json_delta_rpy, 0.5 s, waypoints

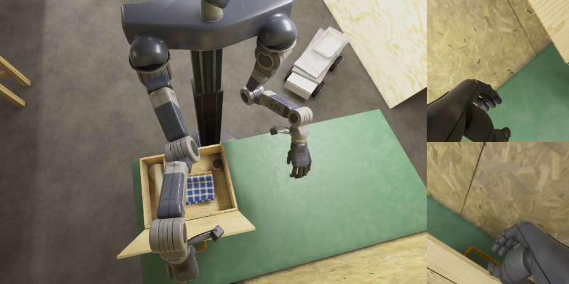R 667 -191 1310, -27 0 -96, 96 0 -27, 19, tips 15 30 124, 21 64 125, 4 64 126, -12 65 121, -28 67 110. L 434 260 1111, 18 -2 -98, -98 8 -18, 45, tips 14 -17 125, 21 -77 126, 4 -78 125, -13 -78 122, -28 -80 109. Base. Camera 641 -115 2060, -38 7 -92, 20 98 0

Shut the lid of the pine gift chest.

{"right": {"position": {"x": 5.3, "y": 0.4, "z": -39.9}, "rotation": {"roll": -0.4, "pitch": 4.9, "yaw": 0.6}, "thumb": {"thumb_x": 0.3, "thumb_y": 0.1, "thumb_z": 0.5}, "index": {"index_x": 0.0, "index_y": 0.1, "index_z": 0.1}, "middle": {"middle_x": 0.1, "middle_y": 0.1, "middle_z": 0.1}, "ring": {"ring_x": 0.0, "ring_y": -0.1, "ring_z": 0.0}, "little": {"little_x": 0.0, "little_y": 0.6, "little_z": 0.0}}, "left": {"position": {"x": -0.2, "y": 0.0, "z": 0.1}, "grip": 0.48, "thumb": {"thumb_x": 0.1, "thumb_y": 0.2, "thumb_z": 0.0}, "middle": {"middle_x": 0.0, "middle_y": -0.1, "middle_z": 0.0}, "ring": {"ring_x": 0.0, "ring_y": -0.2, "ring_z": 0.0}, "little": {"little_x": 0.1, "little_y": -0.2, "little_z": 0.0}}, "base": {"forward": 0.0, "left": 0.1, "turn_left": 0.0}}
